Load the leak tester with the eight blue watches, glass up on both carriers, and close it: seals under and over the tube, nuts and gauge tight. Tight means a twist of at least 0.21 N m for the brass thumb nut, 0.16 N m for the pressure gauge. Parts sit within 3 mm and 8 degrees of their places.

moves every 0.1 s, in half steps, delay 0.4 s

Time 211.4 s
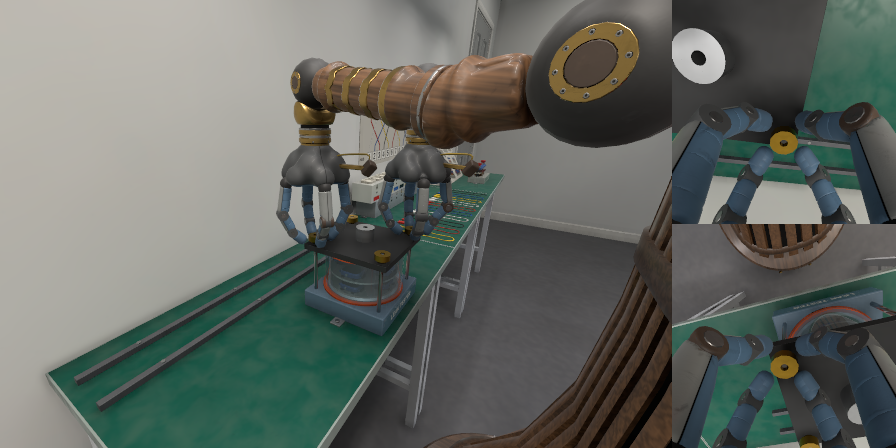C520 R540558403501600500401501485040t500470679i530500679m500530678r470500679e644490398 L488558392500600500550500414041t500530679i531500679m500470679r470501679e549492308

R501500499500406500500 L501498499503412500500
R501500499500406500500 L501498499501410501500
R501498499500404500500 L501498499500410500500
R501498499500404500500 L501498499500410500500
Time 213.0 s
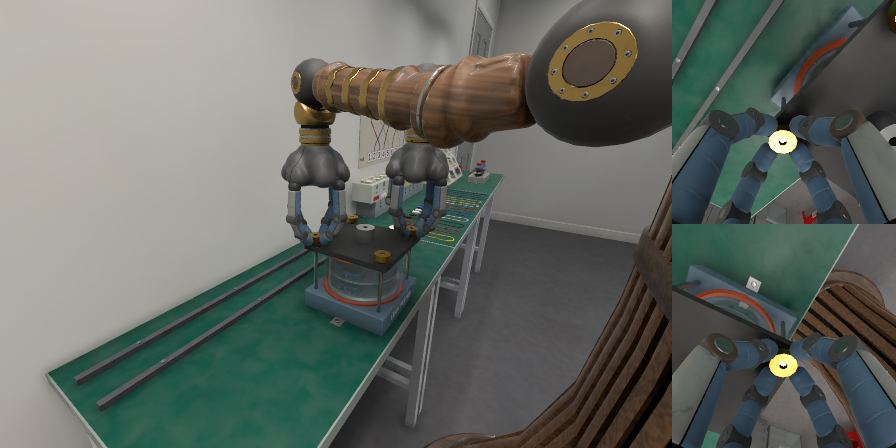C520 R540558403501600500563499423025t500477678i521500678m500522677r478500678e644489410 L487558392500600499561501579025t500522678i523500679m500477679r478500678e549491308

R503496497500596500500t500506497i491500496m499494497r509499495 L503496497500590500500r510498494
R503496497500596500500t500508496i489500495m499491496r511499494 L503496500500590500500
R501496499501596499500 L503496500500590500500
R501496499501596499500i490500495m500492496r512499494 L503496500500590500500
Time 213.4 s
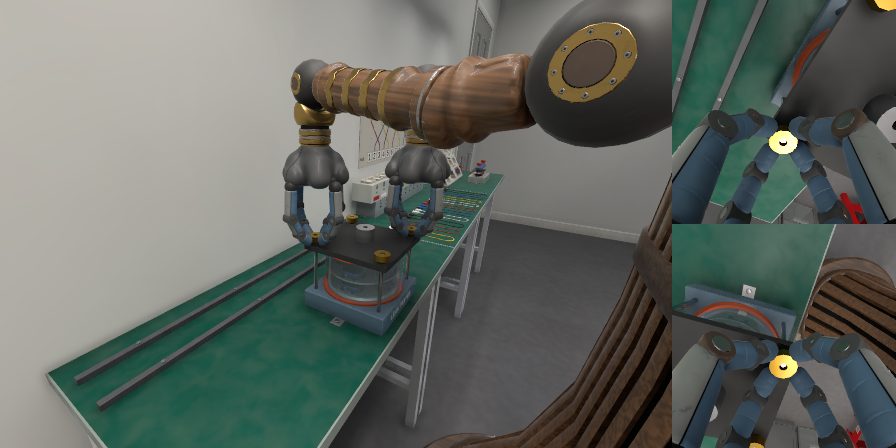C520 R540558403500600500539500408024t500478678i521500677m500522677r478501678e644489408 L487558392499600499579501561024t500521678i522499678m499478679r479501678e549491308

R501496499500596500500 L501496499499590499500i488503493m503514492r511497494
R503496500500596500500 L504496499499590499500
R504496499500596500500e497502489 L504496499500590500500
R503496497500596500500 L504496499500590500500
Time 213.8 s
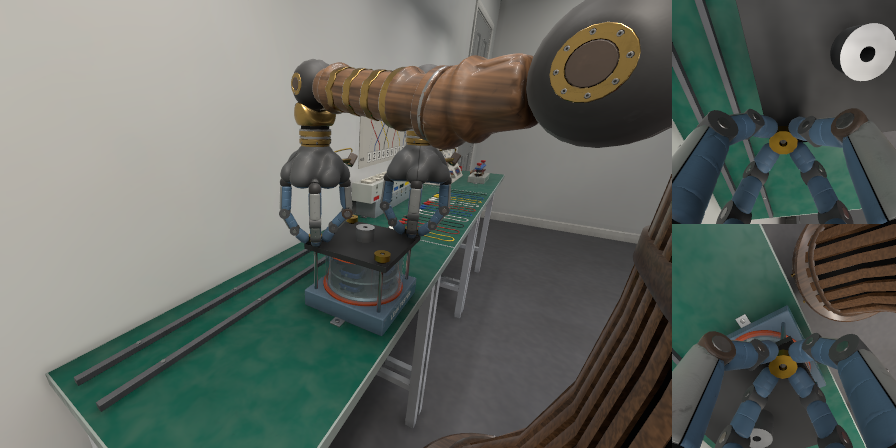C520 R540558403501600500457500410023t500478678i521500677m500521677r478500678e644489402 L487558392499600500599501487024t500521678i522499678m499478679r478501677e549491307

R504496499500596500500 L503496500500590500500
R504496499500596500500 L503496500500590500500
R504496499501596499500 L504494499500590500500i488503494m504514493r511497494
R504496499501596499500 L504494499500590500500
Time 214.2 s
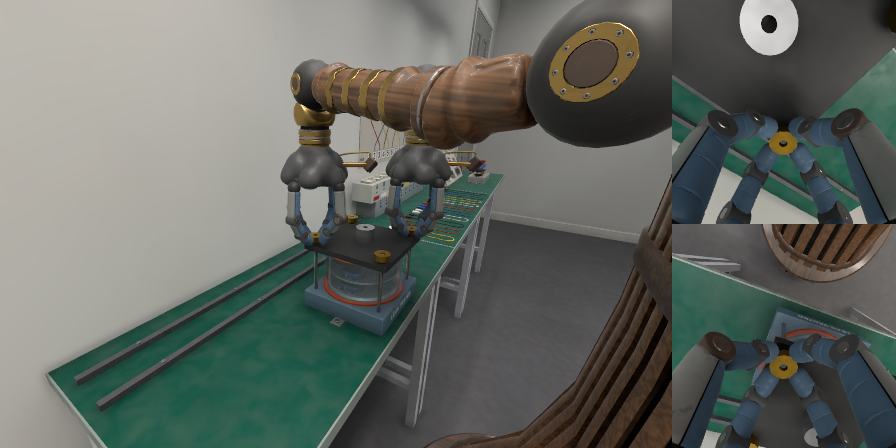C520 R540558403501600500410500455023t500479677i521500677m500522677r478501678e644490399 L487558392499600500573500432024t500521677i522499678m499478678r478500677e549492307

R504496499500596500500i490498494m500491495r512497493 L504496499500590500500
R504496499501596501500 L504496499500590500500
R504496499501596501500r512497494 L504496499499590501500
R504496499500596500500m499491496r511498494 L504496499499590501500
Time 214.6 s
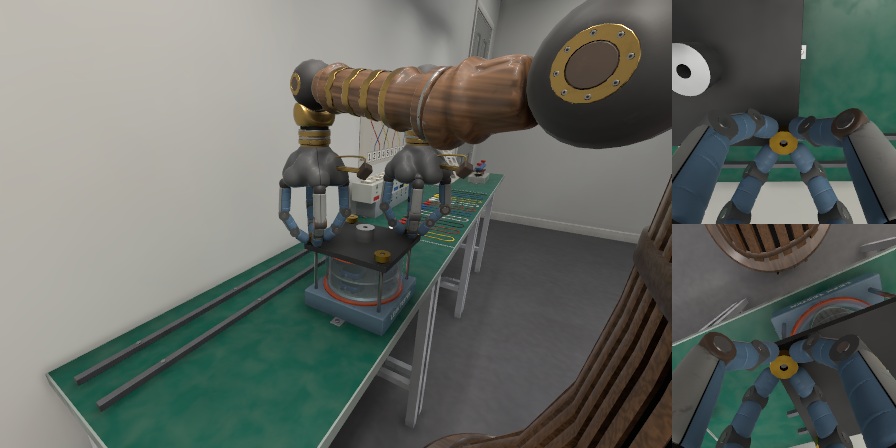C520 R540558403501600500404501529023t500479677i521501678m500522677r478501678e644490395 L487558392500600500511500401024t500521678i522500678m499478678r478500677e549492307

R504496499500596500500 L504496499500590500500
R504496499500596500500 L504496499499590499500
R504496499500596500500 L504496499500590500500i489501495r511497495
R503496497501596499500t500506496i491499495m498493496r509498495 L504496499500588500500t500493496i491501495m503511494r509497495
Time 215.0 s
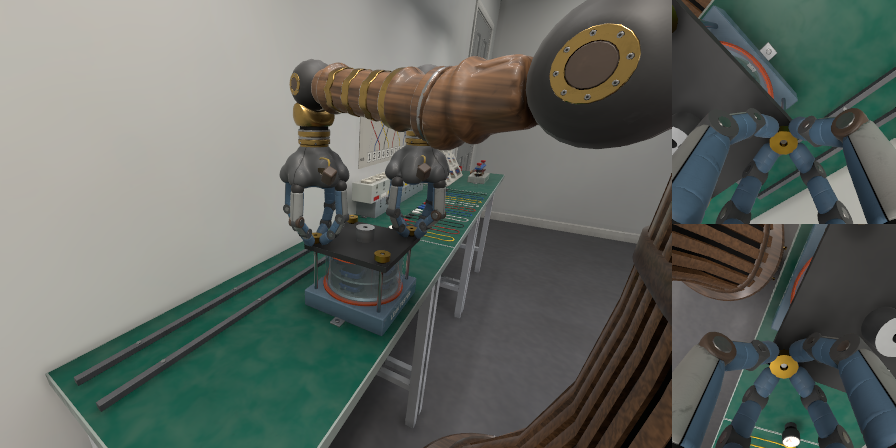C520 R540558403500600500458500591023t500479677i521500677m501522677r479501677e643489389 L487558392499600500437500422024t500521678i521500678m500478678r478500677e549492307

R504496496501596499500t500503498i496500498m499497498r504499498e493498484 L504496499500588500500t500497498i496500498m501504498r504499498
R503496497500596500500t500499500i501500500m500501500r499500500 L504496499500590500500t500500499i500500499m500499500r499500500
R503496497500576500500i501500500m500501500 L503496497500572500500t500501500i501500500m499498500
R504496499501540501500t500498500i501500500m500502500r498500500 L503496497500538500500t500501500i501500500m500498500r498500500
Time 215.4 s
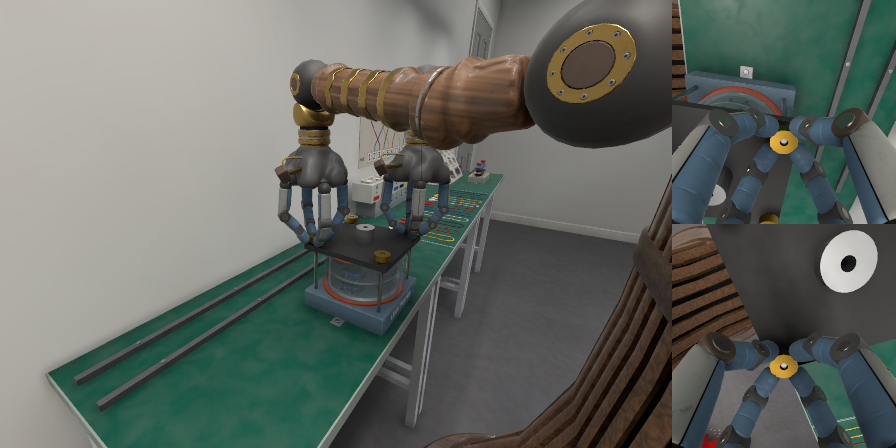C520 R540558403500600500523500597023t500478678i521500677m501521677r479500677e643489385 L487558392500600500404500473024t500522678i522501678m500479678r479500677e549492308

R504498499501490501500t500498500i502500500m500502500r498500500 L501498499500490500500t500501500i502500500m500497500r498500500
R503500500500440500500t500496500i503501499m500504500r496500500 L503498500500442500500t500504500i505500500m500494500r495500500
R501500499500414500500t500497500m500502500 L503498500500414500500t500505500i505500501m500494501r494500501
R501500499500406500500i502500500r497500500 L500500500500408500500t500505500i505499501m500495501
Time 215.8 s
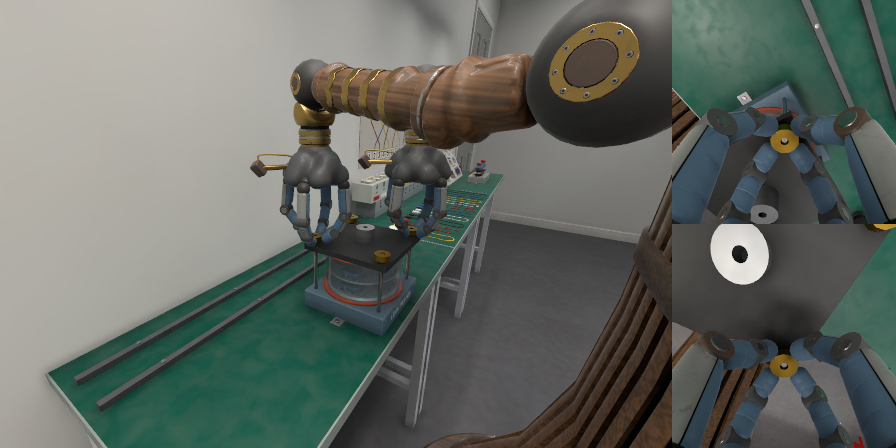C520 R540558403501600500581499558027t500477678i524499678m501523677r477501678e641488380 L488558392500600500408500539027t500524678i523501678m500478678r477500678e549491308

R501498499499406499500t500498501i503500501m499502501r497500501 L500500500500408500500
R501498499499406499500t500498501m499503501r497499501 L501498499500406500500
R501498499500406500500t500498501m499503501 L501498499500406500500i501500500
R501500499499406501500i502500501m500503501 L501498499500408500500
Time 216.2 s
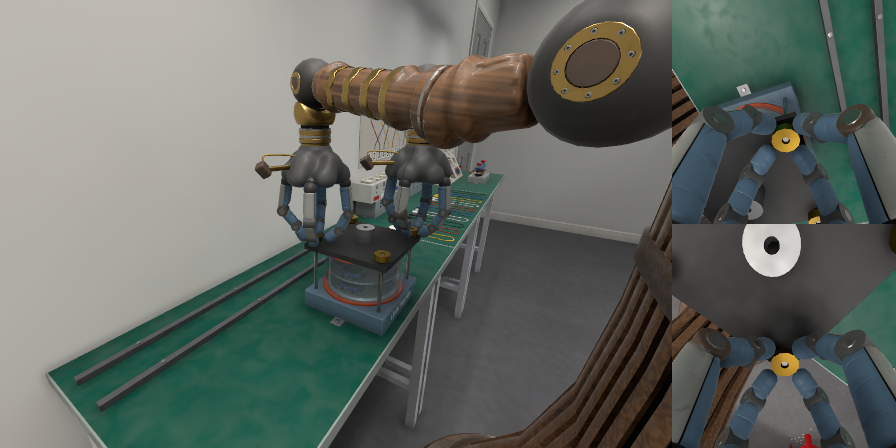C520 R540558403500600500546499589034t500473678i527500677m501526677r474501677e643489384 L488558392500600500400500493037t500529678i527501678m500472678r472500678e549491308

R503500500499406499500t500499500m500502501 L501498499500408500500
R503498500500406500500r499500501 L501498499500408500500
R501498499500408500500 L501500499500408500500
R501500499500408500500 L503500500500408500500
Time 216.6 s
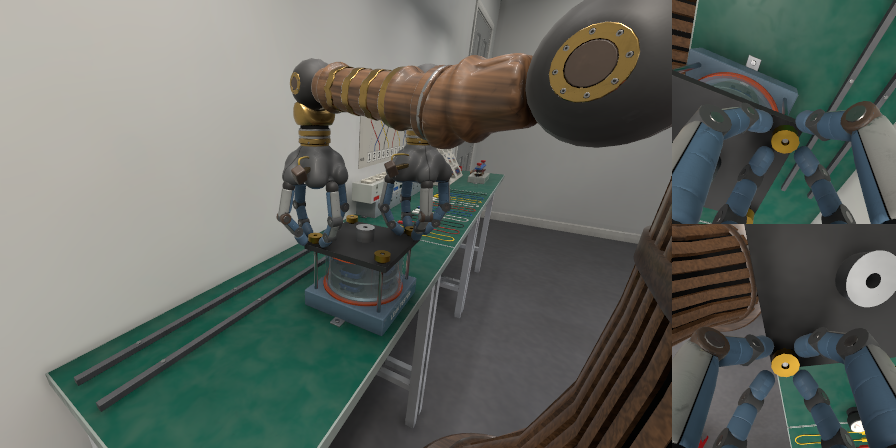C520 R540558403500600500474500597038t500471679i529500678m500529678r471500678e643489389 L488558392500600500430500428041t500531678i530500679m500470679r470500678e549491308

R501500499500406500500 L503498500500408500500
R501498499500406500500 L501498499500408500500
R501498499499406499500 L501498499500408500500
R501498499499406499500 L501498499501406501500
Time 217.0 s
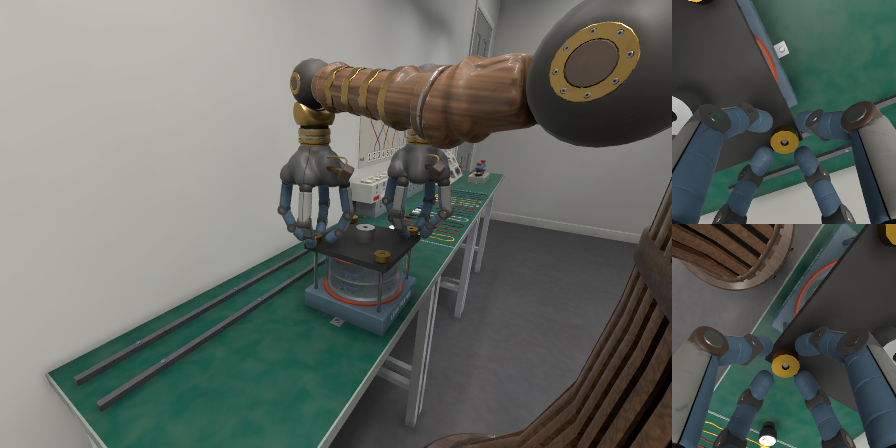C520 R540558403500600500416500555040t500470679i530500679m500530679r470500679e644489394 L488558392500600500495500400041t500531678i530500679m500470679r470500678e549491308

R500498500500406500500 L501498499501406501500
R500498500500408500500 L501500499500408500500
R501500499500408500500 L501498499500408500500
R501500499500406500500e500500525 L500498497500408500500
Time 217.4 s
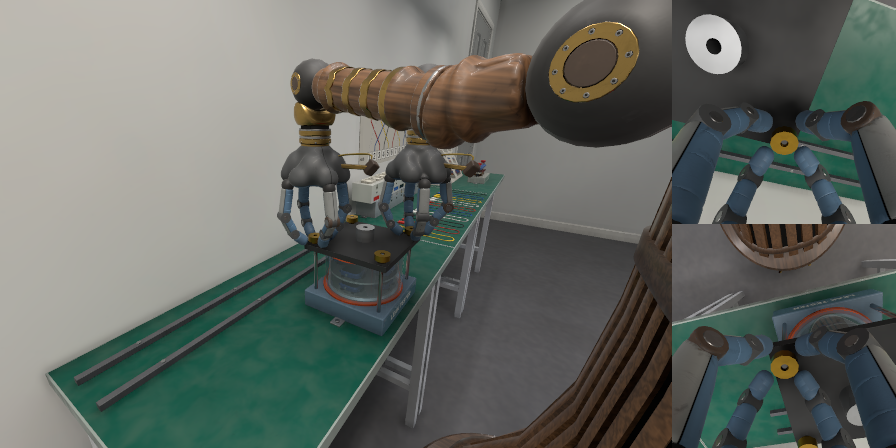C520 R540558403501600500401501484040t500470679i530500679m500530679r470500679e644490398 L488558392500600500563500422041t500531678i530500679m500470679r470500678e549491308

R501498499500406500500 L500498497500408500500
R501498499500406500500 L501500499501408501500
R501500499499406501500 L501500499501408501500
R501500496499406501500 L503498497501408501500
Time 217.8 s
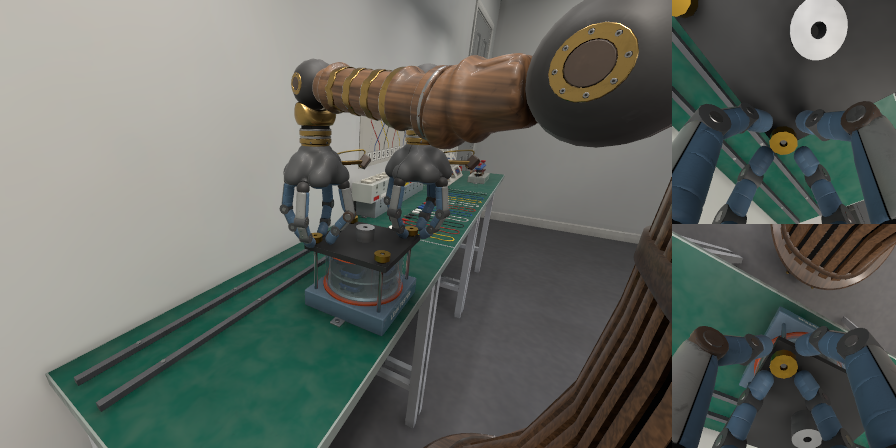C520 R540558403501600500438501422040t500470679i530500679m500530679r470500679e644490402 L488558392500600499599500484041t500531678i530500679m500470679r470500678e549491308

R501498499500408500500 L501498499501408501500
R503498500500408500500 L501498499501408499500
R501500499500414500500t500503500i497500500m500497500r504500499 L501498499501416499500t500498500i497500500m500503500r502500500
R501500499500446500500t500508500i491500500m500491500r510500499 L501498499500446500500t500492500i491500500m500509500r508500500
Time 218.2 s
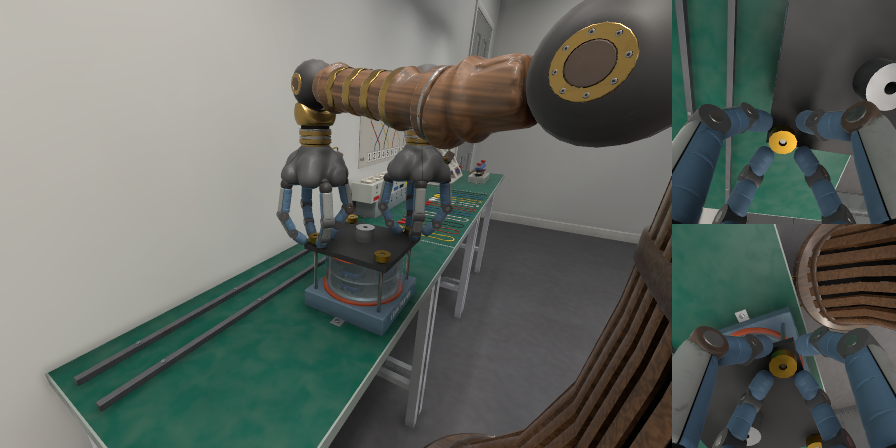C520 R540558403500600500507500400040t500470679i530500679m500530679r470500679e644489407 L488558392499600499585501553041t500531678i530500679m500470679r470500678e549491308

R501498499500480500500t500511500i488500500m500488500r513500500 L501500499500478500500t500489500i488500500m500512500r511500500
Rt500502500i498500499m500498499r502500499 Lt500489500i489500500m500507500r511500500
R501498499500500500500t500503497i494500496m500494496r505500496 L503498497t500496500i499500499m500501499r505500500
Rt500507495i490500494m500491494r510500493 Lt500499499i495500497m500506497r504500498
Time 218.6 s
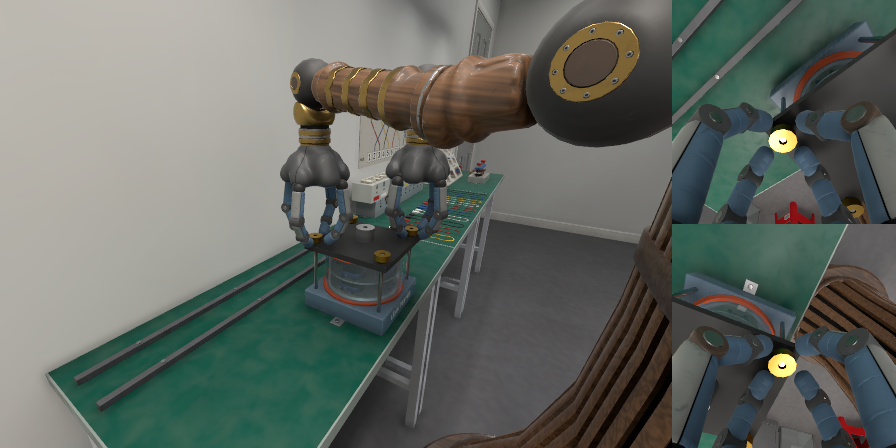C520 R540558403501600500567499426037t500472679i529500679m500529679r472500679e643489410 L488558392500600500535500594039t500530678i529500679m500472679r471500679e549491308

Rt500507496i492500496m500492496r509500495 Lt500495496i488500493m500512494r509500494
Ri494500497r508500496 Lt500492495i483500492m500516493r512500493
Rt500505498 Lt500493496i486499493m500513494r510500494
R503498497501526501500 L503498500500524500500t500492496i485499492m500514493r511499494
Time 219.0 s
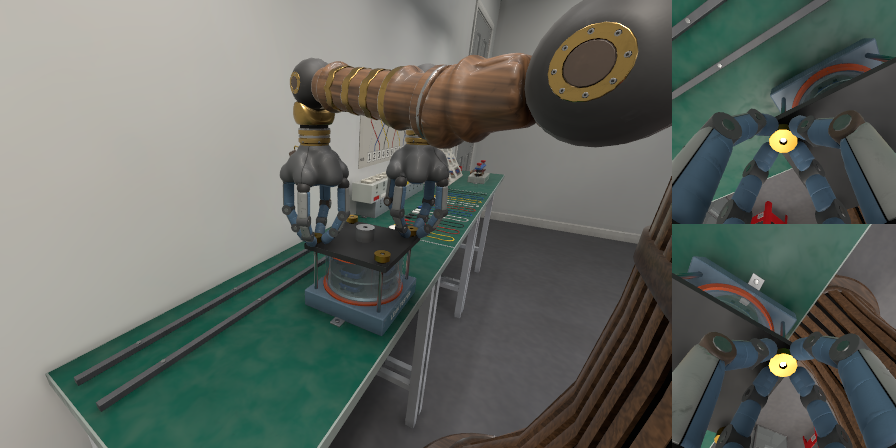C520 R540558403501600500570499429025t500477678i522500678m500521677r477500678e643489410 L488558392500600500530500595025t500522680i523500680m500477680r479500680e549491308

R503498497501566501500 L503498500500562500500t500491495i484499492m500515492r513499493
R501498499500590500500t500506497i492500496m499492496r509499496 L504498499500584500500i483500491
R501498499500596500500t500508496i491501496m499491495r511499495 L504498499500590500500
R501498499500596500500t500509496i490501495m499489495r512499494 L503498500500592500500m502516492
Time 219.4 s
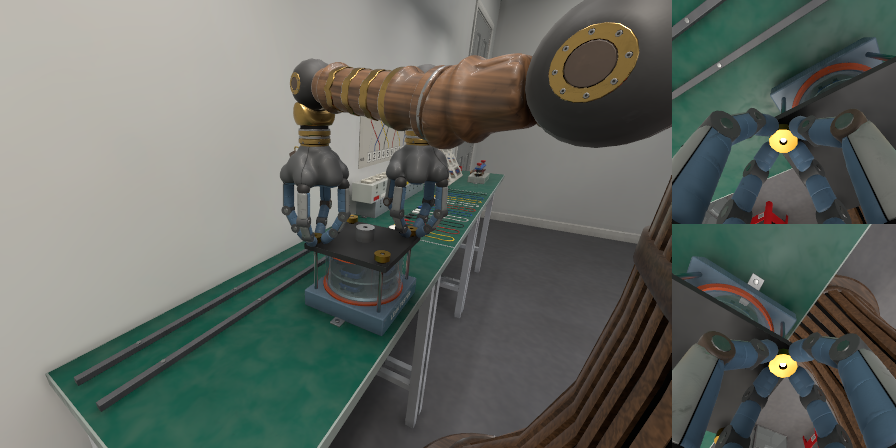C520 R540558403501600500568499427024t500477678i521500677m500521677r478500677e643489410 L487558392500600500533500595023t500521678i522500679m500479679r480501679e549491308

R503498500500596500500 L504498499500592500500
R503498500501596499500i490500495 L504498499500592500500
R503498497501596499500m500488494 L503498500500592500500
R503498497500596500500 L503498500499590499500
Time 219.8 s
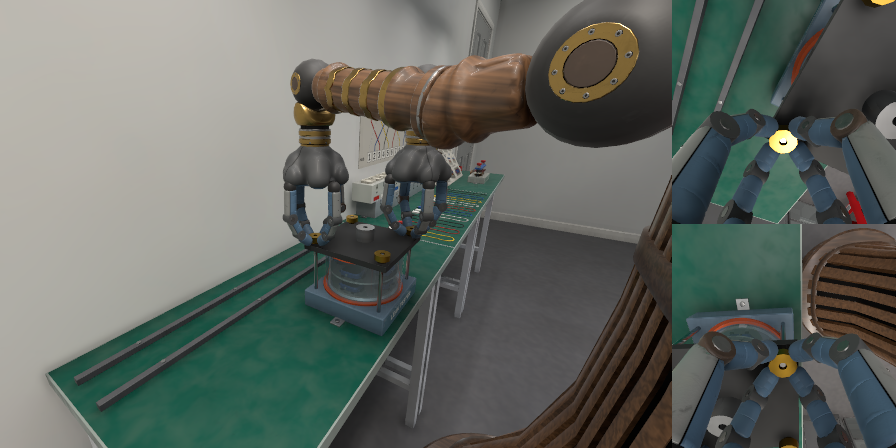C520 R540558403500600500497500400023t500478678i521500677m500520677r478500678e644489405 L487558392499600500587501550023t500521678i522499679m499479679r480501679e549491308

R504498499501596501500 L504498499499590499500
R504498499500596500500 L504498499500592500500i484502492
R504498499500596500500e494500489 L504498499500592500500r514498493
R504498499501596499500 L504498499499590499500
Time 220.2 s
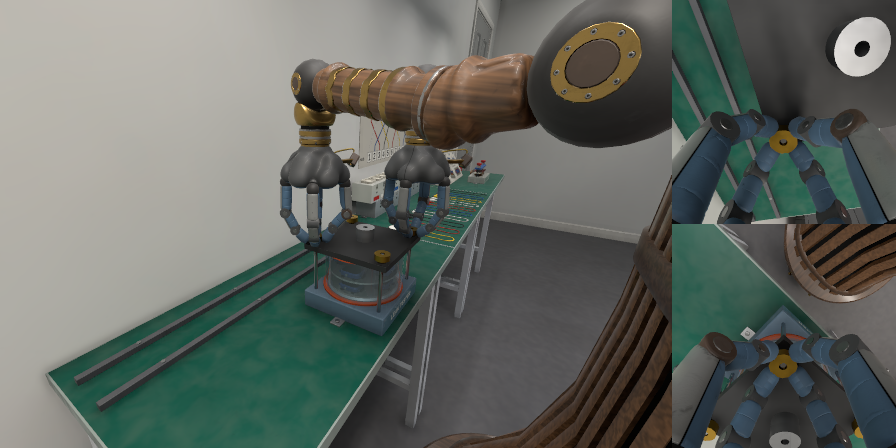C520 R540558403501600500429500429023t500478678i521500677m500521677r478500678e644490401 L487558392499600500598501482023t500521678i521499679m499479679r479501679e549491308

R504498499500596500500 L504498499499590499500
R504498499500596500500 L504498499500592500500
R504498499500596500500 L504498499500592500500
R504498499500596500500 L504498499499590499500m504516492r515498492
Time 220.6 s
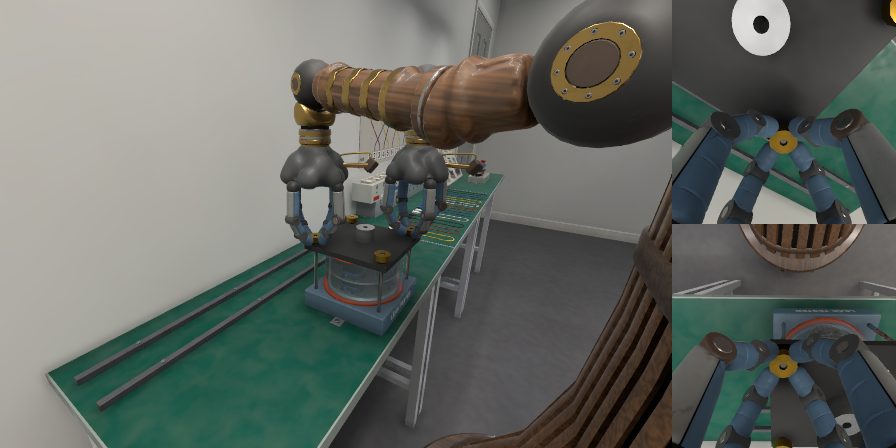C520 R540558403501600500400501497023t500478678i521500677m500521677r478500678e644489397 L487558392499600500563500422023t500521678i521500679m499479679r479500679e549491308

R506498497500596500500 L504498499499590499500
R506498497501596499500t500508495i491499495m498488493r512498494 L504498499500592500500
R506498497501596499500 L504498499500592500500
R506498497500596500500 L504498499499590501500
